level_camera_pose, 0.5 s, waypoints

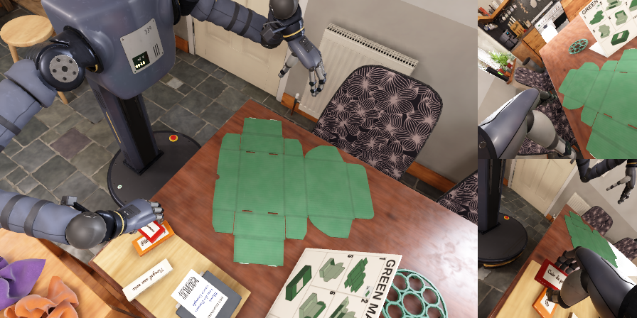R -217 789 291, 1 100 0, 60 0 80, 45, tips 16 20 124, 21 80 125, 4 80 125, -13 80 122, -28 76 109. L 215 605 668, 0 100 0, -81 0 59, 96, tips 15 12 123, 21 -106 124, 4 -106 125, -13 -107 122, -28 -104 102. Base. Camera 1612, 5 84 54, 100 -6 0
R446697323501600500560500580045t500500500i500500500m500500500r500500500l500500500 L554651417500600500419500559096t500500500i500500500m500500500r500500500l500500500 B500500500

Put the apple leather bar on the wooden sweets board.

R429700302500600500560500580030t500515497i500490499m500496499r500498500
